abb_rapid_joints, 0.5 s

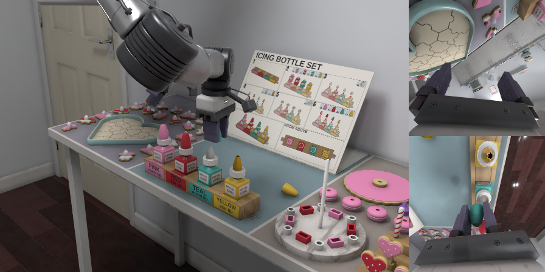R joints 48 47 -92 121 -132 78 -71, 329 -184 162, 1 0 -100, -50 -86 0, 26. L joints -21 45 -30 122 75 -80 34, 114 180 140, -50 -59 -64, 19 -79 59, 94. Torso joints 692. Base. Camera 363 -1196 570, -6 92 -38, 100 6 0
T_ROB_R: MoveAbsJ [48.1,47.1,-92.0,120.9,-132.4,78.0,-70.8], vmax, fine, tool0;
T_ROB_R: g_MoveTo 26.0;
T_ROB_L: MoveAbsJ [-21.3,45.4,-30.3,121.8,75.0,-79.7,33.6], vmax, fine, tool0;
T_ROB_L: g_MoveTo 94.0;
Set_torso [692.1];
Set_base [0.0,0.0,0.0];

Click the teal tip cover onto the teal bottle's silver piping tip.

T_ROB_R: MoveAbsJ [47.3,49.3,-92.7,122.5,-133.3,77.0,-71.5], vmax, fine, tool0;
T_ROB_R: g_MoveTo 17.5;
T_ROB_L: MoveAbsJ [-21.3,45.4,-30.3,121.8,74.9,-79.7,33.6], vmax, fine, tool0;
Set_base [-0.1,0.0,0.0];
